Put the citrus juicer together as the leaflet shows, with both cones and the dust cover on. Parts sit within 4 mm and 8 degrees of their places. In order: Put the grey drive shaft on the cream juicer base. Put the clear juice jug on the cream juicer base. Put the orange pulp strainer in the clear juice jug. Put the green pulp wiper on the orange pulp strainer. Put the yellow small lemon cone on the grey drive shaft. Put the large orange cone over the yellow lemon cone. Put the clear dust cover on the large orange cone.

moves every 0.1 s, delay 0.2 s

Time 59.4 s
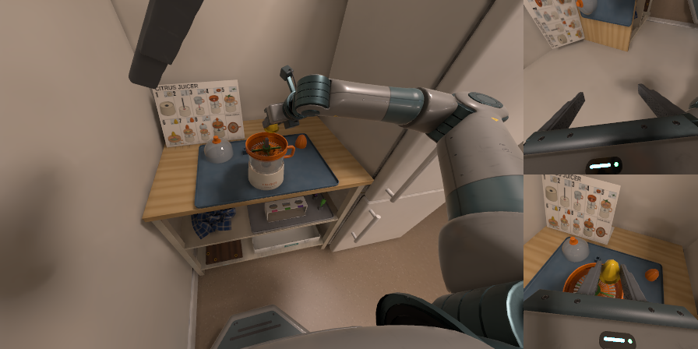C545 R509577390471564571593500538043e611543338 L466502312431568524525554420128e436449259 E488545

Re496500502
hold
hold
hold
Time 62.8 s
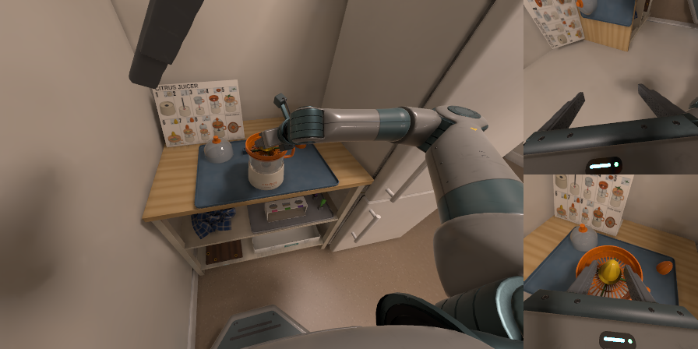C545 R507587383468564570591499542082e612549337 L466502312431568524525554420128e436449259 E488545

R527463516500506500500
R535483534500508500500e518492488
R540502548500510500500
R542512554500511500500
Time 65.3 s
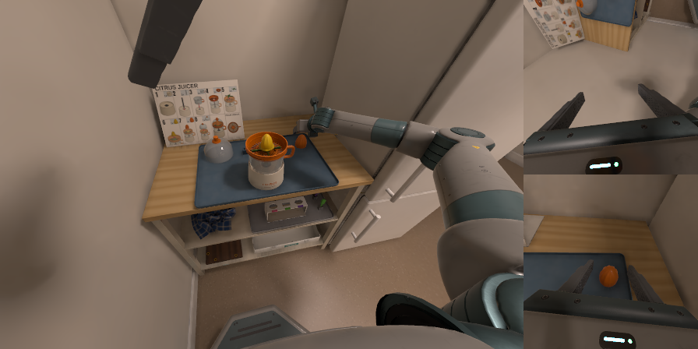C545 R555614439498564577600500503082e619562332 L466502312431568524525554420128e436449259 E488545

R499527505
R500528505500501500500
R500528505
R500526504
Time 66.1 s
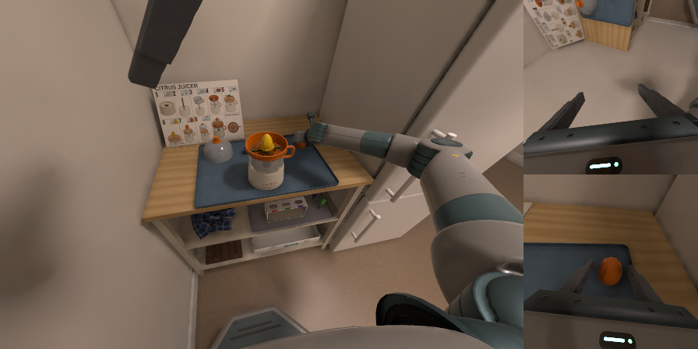C545 R555631443498564576600500502082e615570333 L466502312431568524525554420128e436449259 E488545

hold
hold
R499499499500500500460
R499499499500500500460
R499499499500500500460
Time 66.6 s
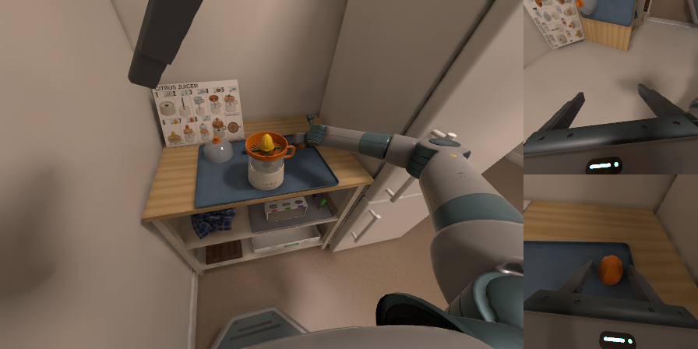C545 R555632443498564576600500502077e615570333 L466502312431568524525554420128e436449259 E488545

R500498499500500500490
R499491498500500500490
R498478497500500499490
R492463491
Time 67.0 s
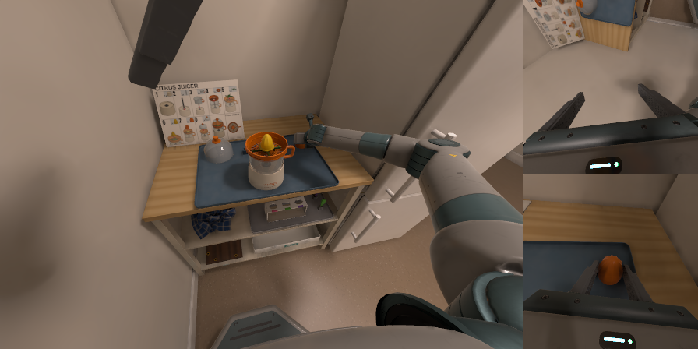C545 R555632443498565576600500502057e615570333 L466502312431568524525554420128e436449259 E488545

R484452481
R477445472500499500500
R472444466e505475501
R470443463500499500500
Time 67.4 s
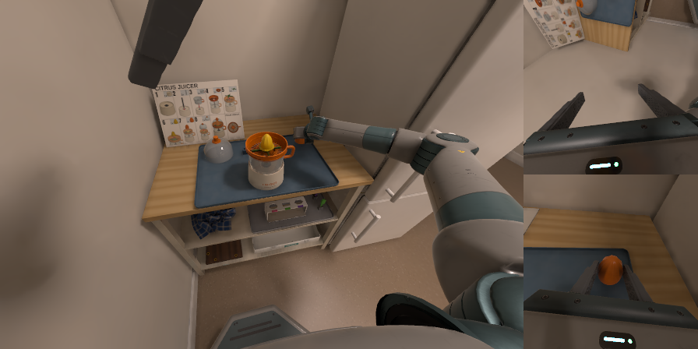C545 R552621440499564576600499502057e616566333 L466502312431568524525554420128e436449259 E488545

R469444463500499500500
R469444462500499500500
R469444462
R469443462500499500500e490472508
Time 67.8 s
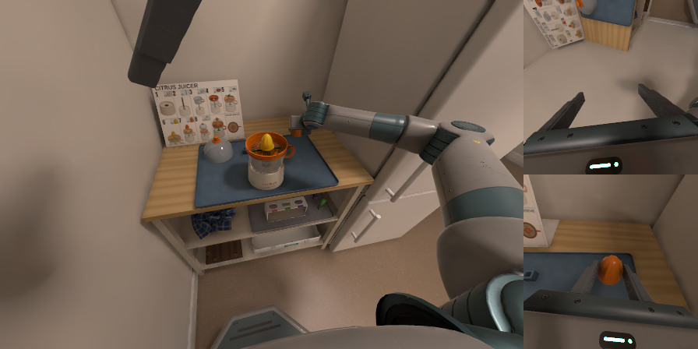C545 R542601427497564577600500504057e618557334 L466502312431568524525554420128e436449259 E488545

R469444462
R467447460499498500500
R464452456
R460461452
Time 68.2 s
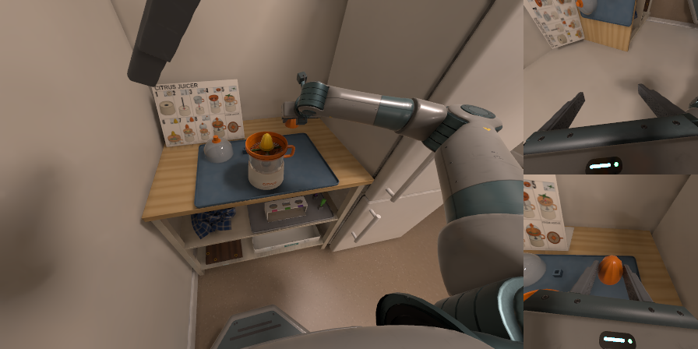C545 R532583415496564577600500505057e614547336 L466501312431568524525554420128e436449259 E488545

R457472448500499499500
R455483446500499499500e463486517
R454492445e460489518
R458498449e461490516
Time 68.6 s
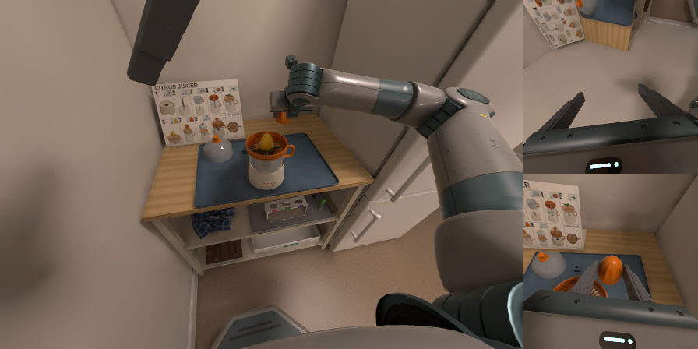C545 R521573402495564576600500506057e608542339 L466501312431568524525554420128e436449259 E488545

R466501458500499500500e465496513
R477501471e475497508
R487500483e486500505
hold
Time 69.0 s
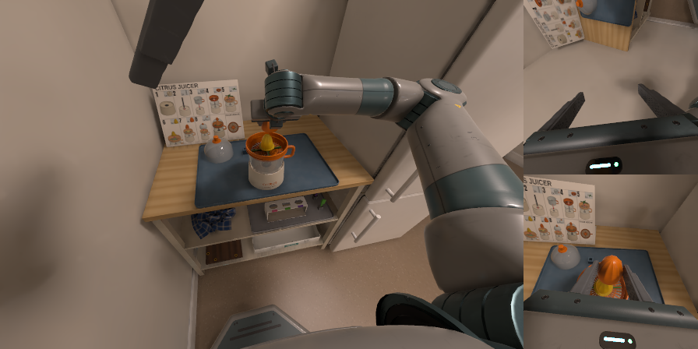C545 R509573387495564577600500507057e596540344 L466502312431568524525554420128e436449259 E488545

hold
hold
R499499499
R499500499
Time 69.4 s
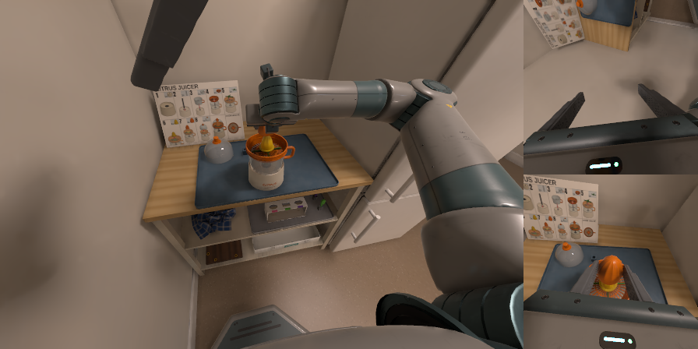C545 R506574384494564576600500508057e593540345 L466503312431568524525554420128e436449259 E488545

R500508499
R502518499500500499500
R502528498
R501532499
R500529498
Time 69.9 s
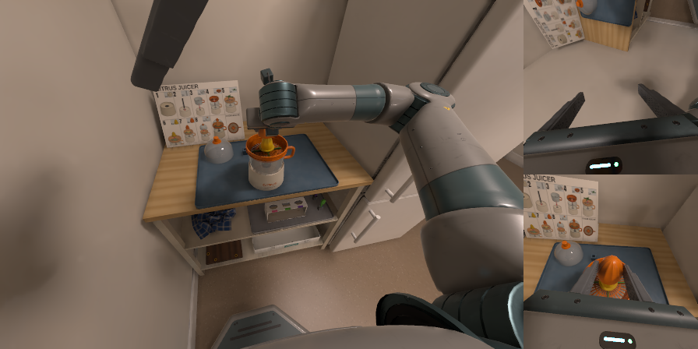C545 R507579384495564576600499508057e593543346 L466503312431568524525554420128e436449259 E488545

R499524498
R499518498
R499515498
R499510499
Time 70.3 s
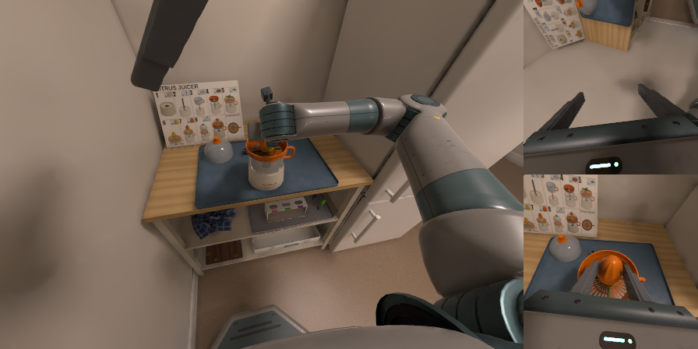C545 R507588384495564576600499507057e593549346 L466503312431568524525554420128e436449259 E488545

hold
hold
hold
R500500499500500500521
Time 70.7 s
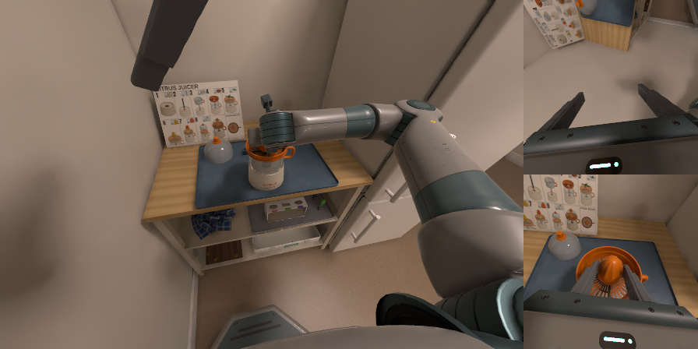C545 R507590384495564576600499508057e594551346 L466503312431568524525554420128e436449259 E488545

Re501496500
R499499499
hold
R499498498
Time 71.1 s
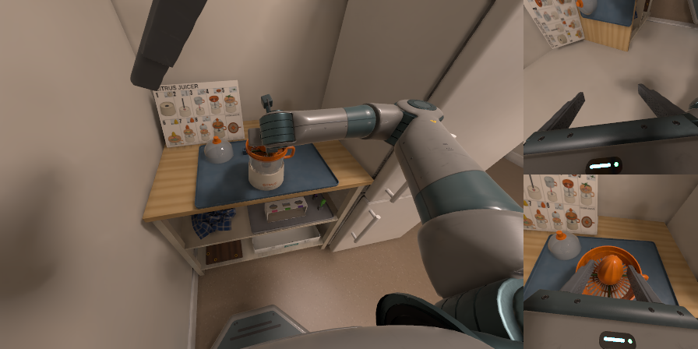C545 R507590384495564576600499508078e594549345 L466502312431568524525554420128e436449259 E488545

hold
hold
hold
R499486496
R499471493
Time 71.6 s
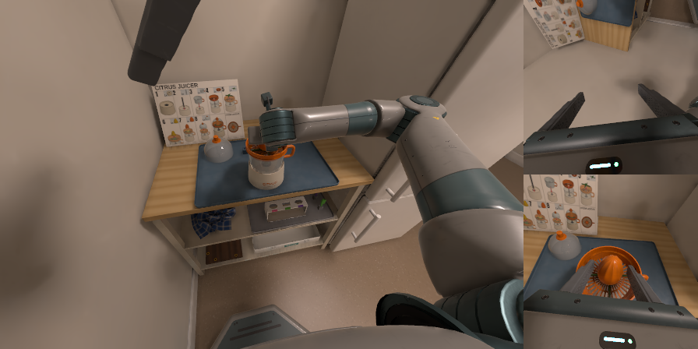C545 R507589384495564576600499508078e594549346 L466501312431568524525554420128e436449259 E488545

R498452489e496465500
R494444489e492451499
R480449500500502500500e477454503
R465466513499503500500e462470507
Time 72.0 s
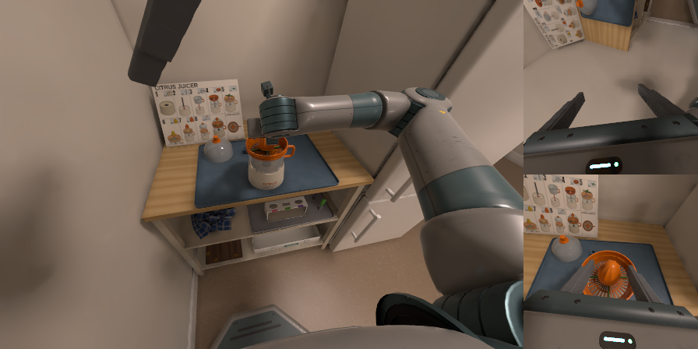C545 R507580382495564576600499508078e593545345 L466502312431568524525554420128e436449259 E488545

R452486527498504500500e448486510
R446501534498504500500
R444510538498504500500
R444513538499503500500
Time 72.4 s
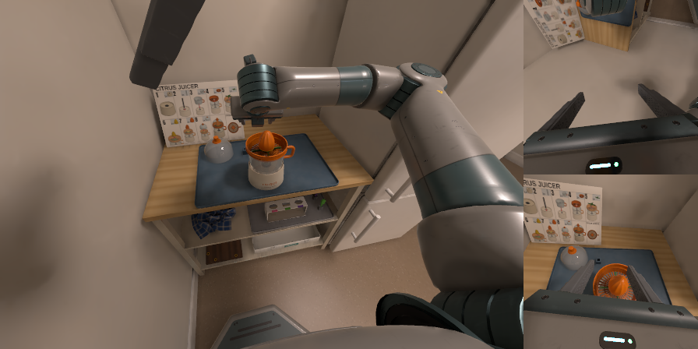C545 R494570388498566575600499504078e579532348 L466502312431568524525554420128e436449259 E488545

R444516538499503500500
R445519537499503501500
R446525536499503501500
R448531536500503501500
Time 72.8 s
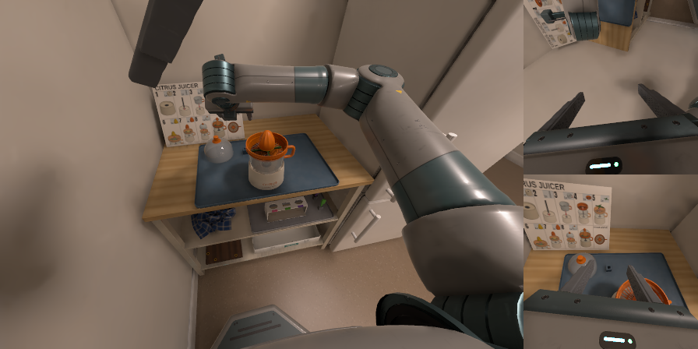C545 R476575401501568573600499499078e560535350 L466502312431568524525554420128e437449259 E488545

R451536534500503500500
R454542532500503500500
R458546529500502501500
R463549525500502501500
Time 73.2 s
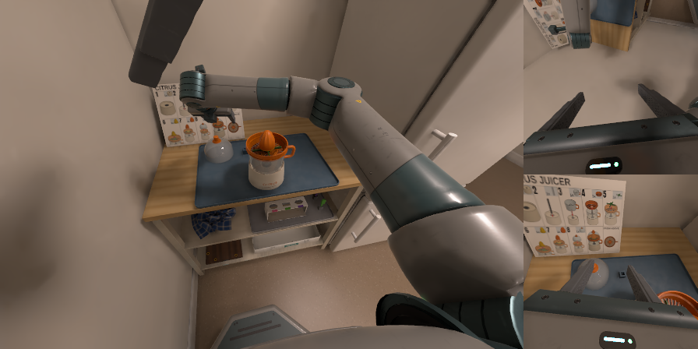C545 R460586413504569572600499495078e541542349 L466502312431568524525554420128e437449259 E488545

R471543520
R479534514
R488521508
hold
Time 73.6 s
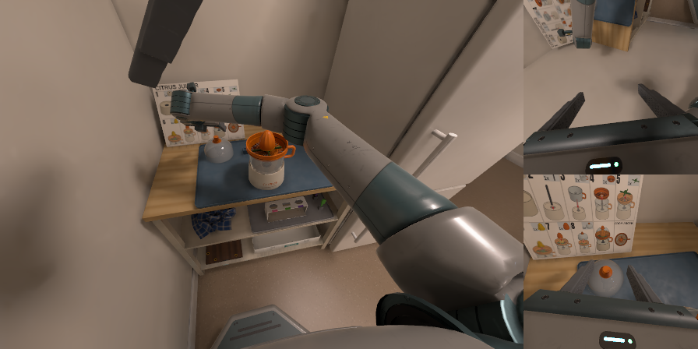C545 R450599419506570571600499493078e529549346 L466502312431568524525554420128e437449259 E488545

R499503500500500500500
hold
hold
hold
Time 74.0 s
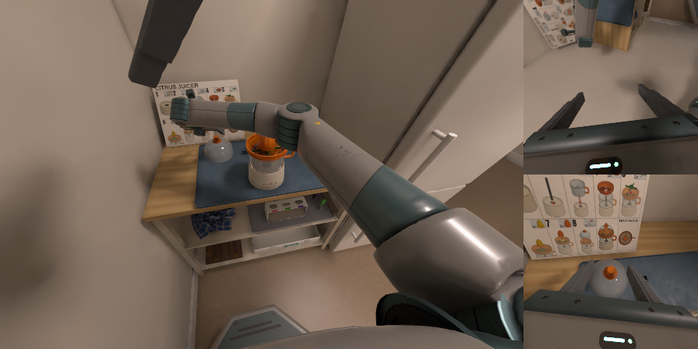C545 R448603421506570572600499493078e525552345 L466502312431568524525554420128e437449259 E488545

R501509503500500501468
R502518507
R504525510
R503524509
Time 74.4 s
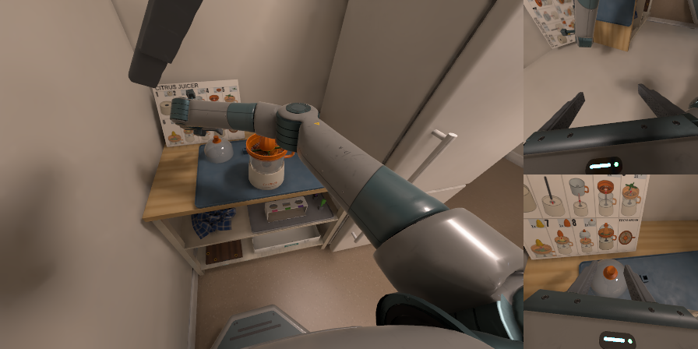C545 R448605422506570571600500493049e524552345 L466502312431568524525554420128e437449259 E488545

R503517506
hold
hold
hold
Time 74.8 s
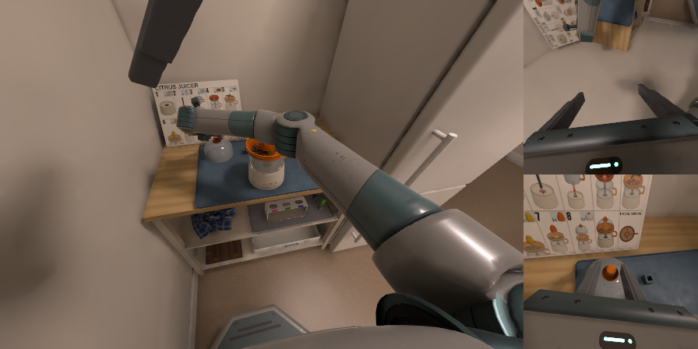C545 R449612425505570571600500493046e524557344 L466502312431568524525554420128e437449259 E488545

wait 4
R501499499
R502499499
hold
hold
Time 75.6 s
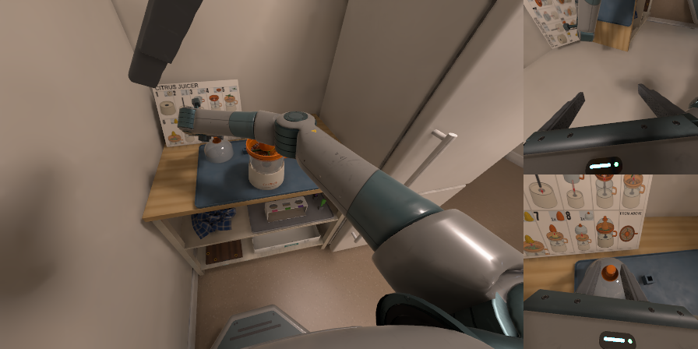C545 R449612425505570571600500493046e524558344 L466502312431568524525554420128e437449259 E488545

hold
R500498499500500500460
R500498499500500500460
R500498499500500500465
hold
